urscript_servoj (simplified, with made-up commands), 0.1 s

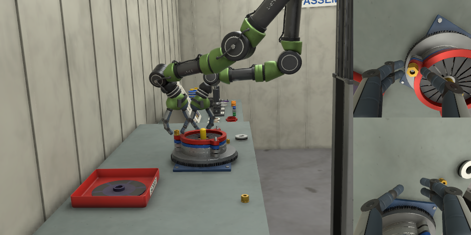R joints 6 -3 90 16 -55 152, 487 -241 81, -8 -3 -100, -95 -29 8, 34, tips 0 -26 146, 12 25 146, -12 25 146. L joints -20 36 43 24 -105 44, 578 -1 128, 8 3 -100, -92 -38 -8, 34, tips 0 26 145, 12 -25 147, -12 -25 147. Torso joints 841. Base. Camera 336 1608 519, 14 -97 -20, -99 -13 -6
right: servoj([0.0971, -0.0571, 1.5727, 0.2735, -0.9521, 2.6495])
right: rq_move(187)
right: set_thumb([0.000, -0.026, 0.146])
right: set_index([0.012, 0.025, 0.146])
right: set_middle([-0.012, 0.025, 0.146])
left: servoj([-0.3566, 0.6247, 0.7522, 0.4171, -1.8273, 0.7654])
left: rq_move(187)
left: set_thumb([0.000, 0.026, 0.145])
left: set_index([0.012, -0.025, 0.147])
left: set_middle([-0.012, -0.025, 0.147])
set_torso([0.841])
set_base([0.000, 0.000, 0.0000])

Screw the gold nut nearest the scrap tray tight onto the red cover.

right: set_thumb([0.000, -0.026, 0.145])
right: set_index([0.012, 0.024, 0.146])
right: set_middle([-0.012, 0.024, 0.146])
left: servoj([-0.3264, 0.5029, 0.9561, 0.6028, -1.6139, 1.3096])
left: set_thumb([0.000, 0.025, 0.145])
left: set_middle([-0.012, -0.024, 0.147])
